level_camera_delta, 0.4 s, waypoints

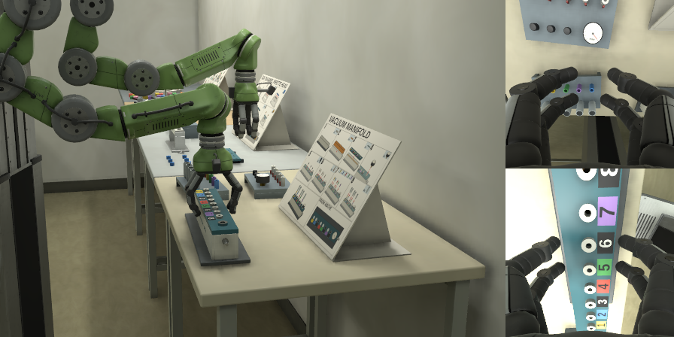R -92 455 1487, 2 100 -1, -98 1 -20, 68, tips 18 -42 146, 18 42 146, -18 42 146, -18 -42 147. L -21 341 1868, 0 100 0, 24 0 -97, 34, tips 18 28 146, 18 -22 145, -18 -22 145, -18 22 145. Base. Camera 1384, 0 23 97, 100 0 0

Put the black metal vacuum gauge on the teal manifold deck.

R501473498500500500501t500500500i500501500m500500500r500499500 L509513501500464500512t500503501i500491502m500491502r500509502 B500500500
